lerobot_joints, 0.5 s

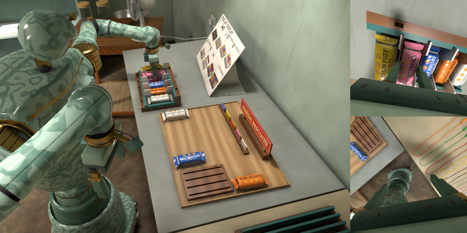R joints 141 57 -98 122 -102 125 -158, 370 -244 314, 0 0 -100, 0 -100 0, 110. L joints 100 117 -99 114 116 -97 49, 252 573 78, 1 0 -100, 38 -93 1, 41. Torso joints 275. Base. Camera 611 -602 838, -16 73 -66, 98 18 -3
{"right_j1.pos": 140.5, "right_j2.pos": 57.5, "right_j3.pos": -98.4, "right_j4.pos": 121.8, "right_j5.pos": -101.8, "right_j6.pos": 125.2, "right_j7.pos": -158.3, "right_grip.pos": 100, "left_j1.pos": 99.5, "left_j2.pos": 116.8, "left_j3.pos": -98.7, "left_j4.pos": 114.2, "left_j5.pos": 116.3, "left_j6.pos": -97.5, "left_j7.pos": 49.4, "left_grip.pos": 38, "t1.pos": 275.1, "forward.pos": 0.0, "left.pos": 0.0, "turn_left.pos": 0.0}

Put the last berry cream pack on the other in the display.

{"right_j1.pos": 140.5, "right_j2.pos": 57.4, "right_j3.pos": -98.4, "right_j4.pos": 121.8, "right_j5.pos": -101.8, "right_j6.pos": 125.2, "right_j7.pos": -158.3, "right_grip.pos": 100, "left_j1.pos": 99.5, "left_j2.pos": 116.8, "left_j3.pos": -98.7, "left_j4.pos": 114.4, "left_j5.pos": 116.2, "left_j6.pos": -97.3, "left_j7.pos": 49.5, "left_grip.pos": 51, "t1.pos": 275.0, "forward.pos": 0.0, "left.pos": 0.1, "turn_left.pos": 0.0}
